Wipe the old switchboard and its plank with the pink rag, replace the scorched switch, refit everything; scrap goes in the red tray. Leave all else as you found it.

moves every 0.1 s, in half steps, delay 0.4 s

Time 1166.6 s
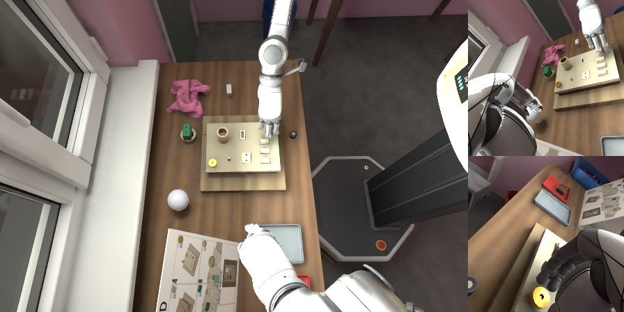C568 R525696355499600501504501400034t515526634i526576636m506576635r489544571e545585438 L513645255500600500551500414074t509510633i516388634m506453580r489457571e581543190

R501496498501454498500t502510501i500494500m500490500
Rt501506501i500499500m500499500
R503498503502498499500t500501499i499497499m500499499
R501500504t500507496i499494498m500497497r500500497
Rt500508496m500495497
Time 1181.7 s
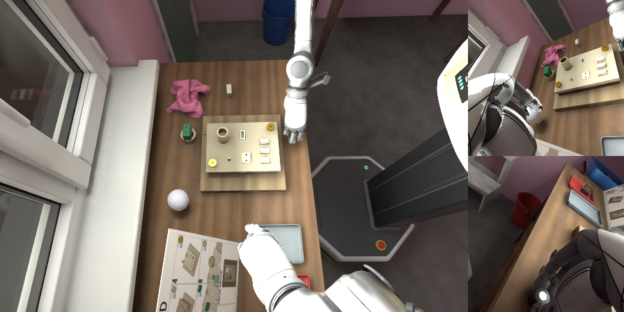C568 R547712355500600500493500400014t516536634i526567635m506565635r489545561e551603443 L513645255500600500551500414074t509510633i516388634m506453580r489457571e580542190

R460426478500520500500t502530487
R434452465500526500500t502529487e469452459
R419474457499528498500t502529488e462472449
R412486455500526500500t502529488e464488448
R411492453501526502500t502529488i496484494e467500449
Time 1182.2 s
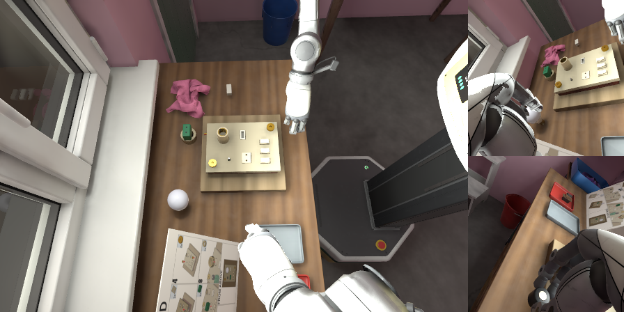C568 R544692354500600500484500401014t516536634i527567635m506565635r489546560e550585444 L513645255500600500551500414074t509510633i516388634m506453580r489457571e580542190

R411492453501528502500t502529488e465496444
R414492454501530502500t501529488m500486494e466496439
R414492454501530502500t501529488 Le496504501
R416494456501532502500t501529488i498483494
R421496458499534502500t501529488
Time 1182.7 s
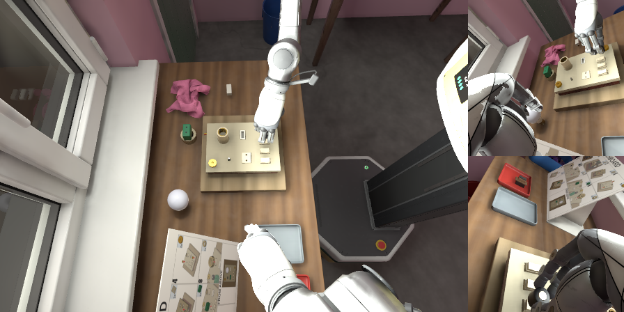C568 R521687342501600500460501408014t516536634i526567635m506565635r489546560e541578431 L513645255500600500551500414074t509510633i516388634m506453580r489457571e580542190

R434514467499528504500t501529488
R451536475501520504500t501529488
R473532487501510502500t501529488
R493514496t501529488
Rt501529488
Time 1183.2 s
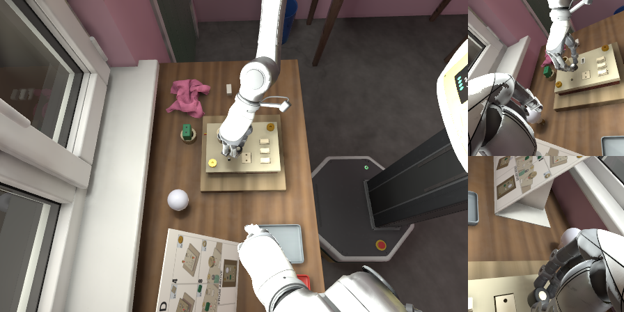C568 R498686330501600500435501424014t516536634i526567635m507565635r489546560e533577415 L513645255500600500551500414074t509510633i516388634m506453580r489457571e581542190

R503498503499500502500t501529488
Rt501529488
Rt501529488
R502500501t501529488
Rt501529488
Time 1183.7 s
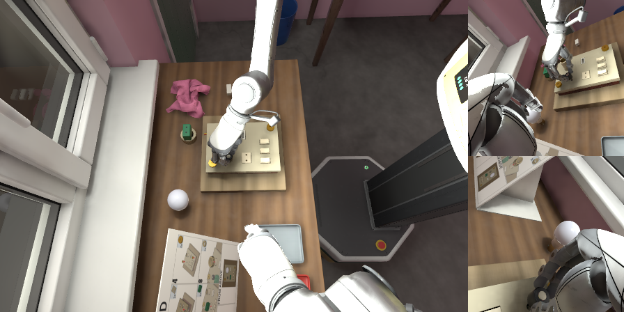C568 R492691327501600501430501428014t516536634i527567635m507565635r489546560e531582409 L513645255500600500551500414074t509510633i516388634m506453580r489457571e581542190

Rt501529488
Rt501529488
Rt501529488
Rt501529488
Rt501529488
Rt501529488
Rt501529488
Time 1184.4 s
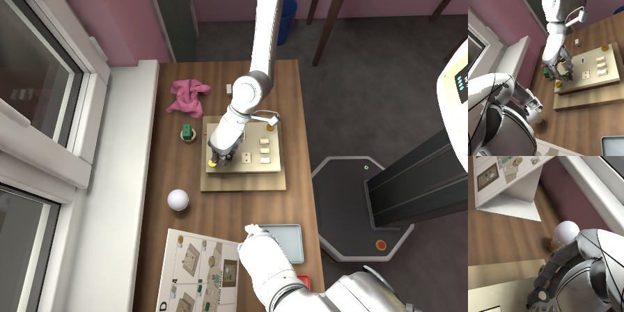C568 R492691327500600500430500428014t516536634i527567635m507565635r489546560e531583409 L513645255500600500551500414074t509510633i516388634m506453580r489457571e581542190

Rt501529488
Rt501529488
Rt501529488
Rt501529488
Rt500529488
Rt500529488
Rt500529488
Rt500529488
Rt500529488
Rt500529488
Rt500529488
Rt500529488i496483493
Rt500529488
Rt500529488
Rt500529488
Rt500529488
Rt500529488
Rt500529488
Rt500529488
Rt500529488
Rt500529488
Rt500529488
Rt500529488
Rt500529488
Rt500529488
Rt499529488
Rt499529488
Rt499529488
R504500505499500502500t499529488
R503504510496500507500t499529488
R502506508t499529488
R502508506t499529488
R502508501t499528488
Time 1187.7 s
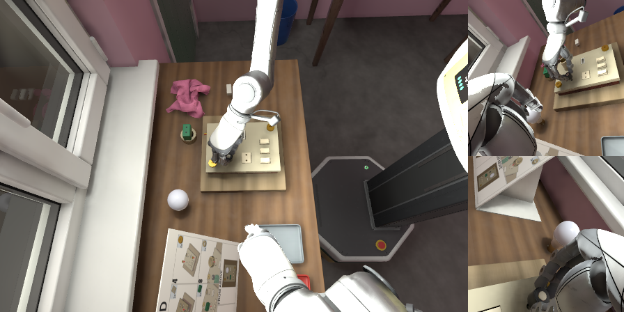C568 R492691327500600500430500428014t516536634i525567635m507565635r489546560e531583409 L513645255500600500551500414074t509510633i516388634m506453580r489457571e581542190

R502510499t499528488
R502510501t499529488
R503508503t499529488
R501508504t499529488
R501508502t499529488
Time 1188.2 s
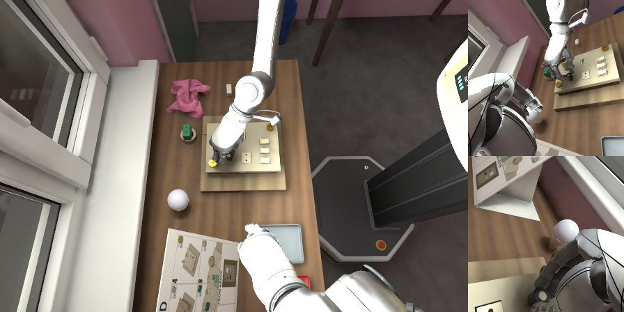C568 R492693328497600498430497428014t516536634i525567635m507565635r489546560e532588413 L513645255500600500551500414074t509510633i516388634m506453580r489457571e581542190

R502508501t499529489
R503512503t499529488m499487494
R503516503t498529488
R503518503500502500500t498529488
R503514503t498529488i498484494
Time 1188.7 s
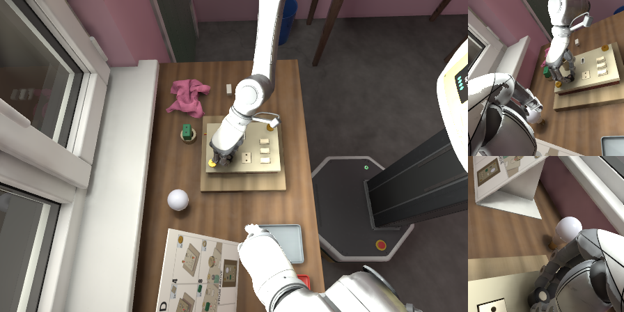C568 R492696328497600498430497428014t516535634i525567635m507565635r489546560e532591413 L513645255500600500551500414074t509510633i516388634m506453580r489457571e581542190

R503506503t498529488
R503498503t498529488e498494494
R503494503t498529488m500489495e498490492 Le496502501
Rt498530488
Rt498530488
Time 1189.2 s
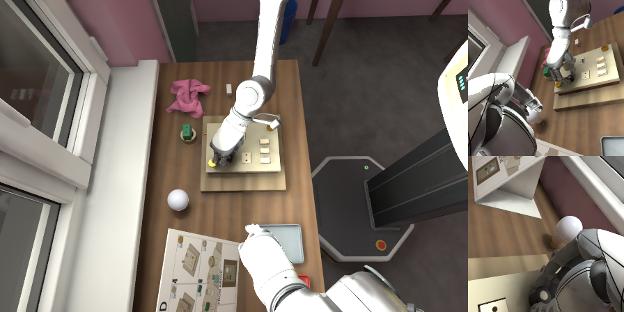C568 R492697328496600498430496429014t516535634i526567634m506564634r489546560e532592413 L513645255500600500551500414074t509510633i516388634m506453580r489457571e580542190

Rt498529488
Rt498529488
Rt498529488
Rt498529488
Rt498529488
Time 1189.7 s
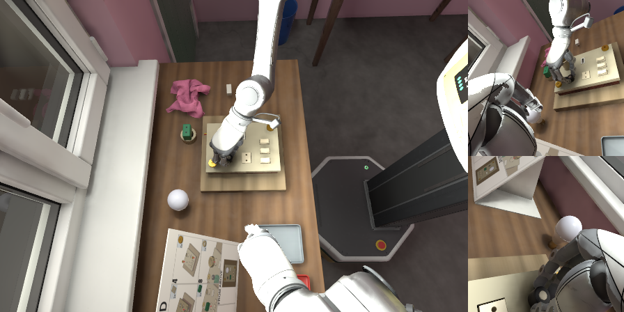C568 R492696328497600498430496429014t516535634i527566635m506564635r489546560e532591412 L513645255500600500551500414074t509510633i516388634m506453580r489457571e581542190

Rt498529488
Rt498520493i497489496m500492497
Rt499505499i499497500m500498500
Rt500499500i500501500m500501500
hold
R503498503t500499499i500500499m500500499
Rt500499500i500500499m500500499
Rt499497500i500503500m500503500
Rt499493500i500508500m500509499r500498504
Ri499510501m501512500r500499505
Rt499495500i499506500m501508500r500499507
Ri499501501m501502501r500499506
Ri499497500r500499505
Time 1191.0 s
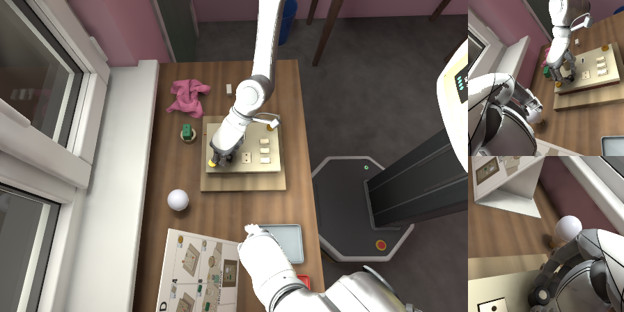C568 R492696328497600498430497429020t516532634i527570635m506567635r489546560e532591412 L513645255500600500551500414074t509510633i516388634m506453580r489457571e581542190

R502484501500498500500t499496500i500501500m500502500r500499504
R502442501500494500500t499493500i500506500m500507500
R501412510500490500500t499492500i500509500m500509500
R502418537500484500500i500506500m500506500
R501446568501476498500
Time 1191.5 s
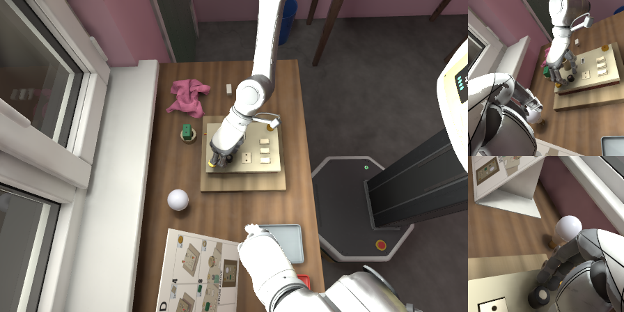C568 R492696328497600498430497429035t514525634i526577636m507577635r489544569e532590412 L513645255500600500551500414074t509510633i516388634m506453580r489457571e581542190

R500480594501472498500
R498504607501470498500
R499516613501470496500
R499518613501472498500
R501520612501472498500
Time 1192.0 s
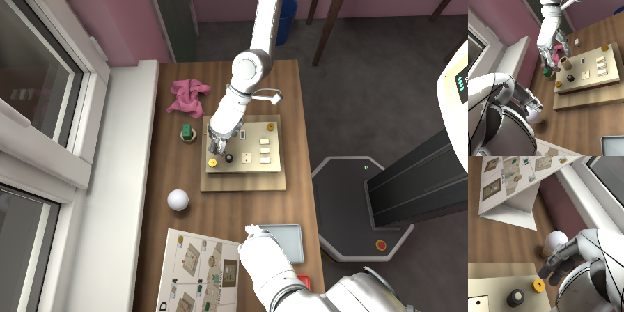C568 R492679335497600499440497420051t513517634i526585635m507585635r489544571e535574420 L513645255500600500551500414074t509510633i516388634m506453580r489457571e581542190

R501518612501470498500e530530545
R499518613501470498500e528528540
R499522613501470498500e520524527
R500522606501468498500e511530516
R499530598501468498500e502534506
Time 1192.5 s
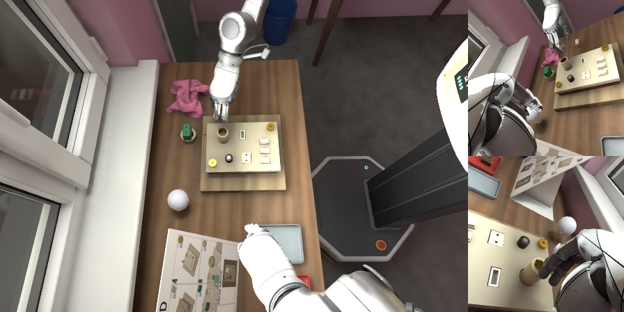C568 R492683364498600499463498407052t513517634i526585635m507585635r489544571e545576437 L513645255500600500551500414074t509510633i516388634m506453580r489457571e581542190

R500550579502472499500e494550493
R502556556502480499500
R501534527
R502508508502498499500
R504500499
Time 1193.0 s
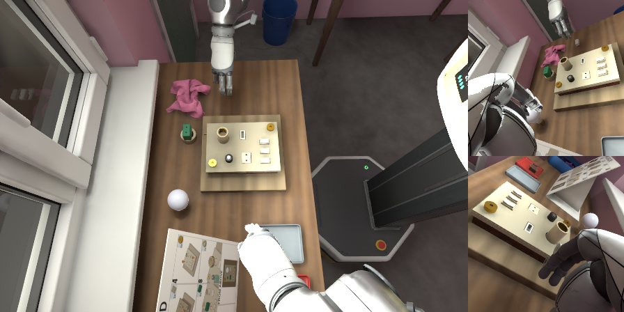C568 R491688393500600499492499400052t513517634i526585635m507585635r489544571e551584445 L513645255500600500551500414074t509510633i516388634m506453580r489457571e580542190

hold
hold
hold
hold
hold
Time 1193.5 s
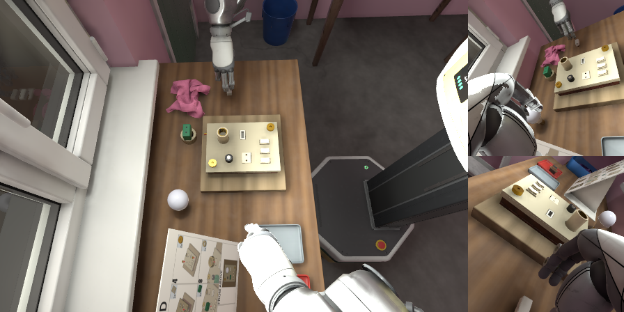C568 R491696400500600500501500400052t513517634i526585635m507585635r489544571e550591444 L513645255500600500551500414074t509510633i516388634m506453580r489457571e581542190

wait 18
R501536502502494499500
R501570504502488501500
R501568502
R502544499
R502520499
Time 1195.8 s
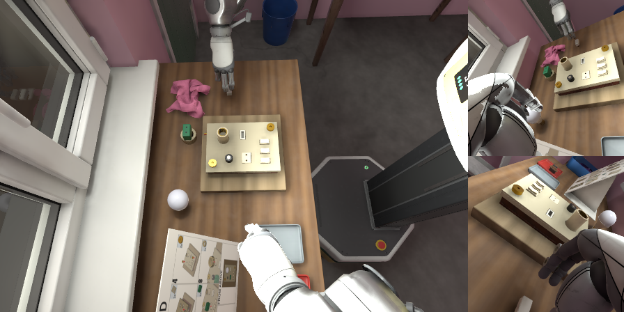C568 R491697400500600500502500400052t513517634i526585635m507585635r489544571e550591444 L513645255500600500551500414074t509510633i516388634m506453580r489457571e581542190

hold
hold
Rt500502500i500498500m500498500
Rt501506500i500495500m500495500
Rt501509500i500492500m500492500
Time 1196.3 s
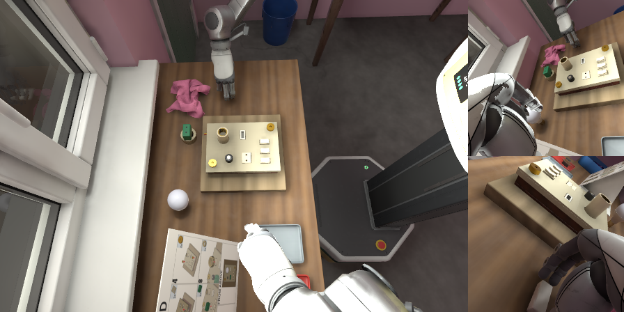C568 R491710401500600501506501400052t513517634i526585635m507585635r489544571e548602440 L513645255500600500551500414074t509510633i516388634m506453580r489457571e581542190

Rt502511500i500490500m500490500
R504498501t502510500i500489500m500489500
Rt500504499i499498499m500498499
Rt501514496i499495498m499495497r500500497
R502500499t502525493i498492497m499492496
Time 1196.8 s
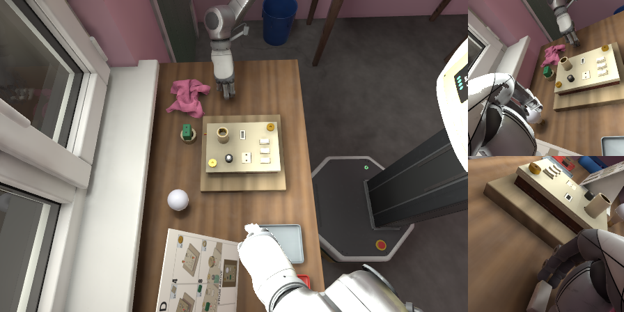C568 R491710400500600501506501400039t514523634i526579635m507579635r489544571e548602440 L513645255500600500551500414074t509510633i516388634m506453580r489457571e581542190

Rt502524493i499490497m499490496r500500497
Rt502524493i499487497m500488496r500500497
Rt502524493r500500497
Rt502524493r500500497
Rt502524493r500501497
